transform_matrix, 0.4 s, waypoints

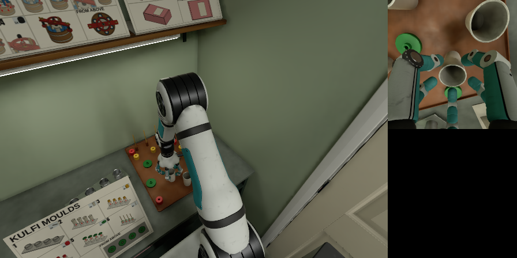R 534 -79 82, 0 0 -100, -24 97 0, 56, tips 0 -36 147, 34 -11 147, 21 29 147, -21 29 147, -34 -11 146. Base. Camera 10 139 912, 59 -42 -69, -57 -82 0
matrix: -0.972 -0.236 -0.001 0.534 -0.236 0.972 -0.004 -0.079 0.002 -0.003 -1.000 0.082; gripper: 0.056; thumb: 0.000 -0.036 0.147; index: 0.034 -0.011 0.147; middle: 0.021 0.029 0.147; ring: -0.021 0.029 0.147; little: -0.034 -0.011 0.146
base: 0.000 0.000 0.000

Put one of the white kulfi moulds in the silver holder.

matrix: -0.972 -0.236 0.000 0.534 -0.236 0.972 -0.004 -0.079 0.001 -0.004 -1.000 0.072; middle: 0.022 0.029 0.147; ring: -0.022 0.029 0.147; little: -0.034 -0.011 0.147
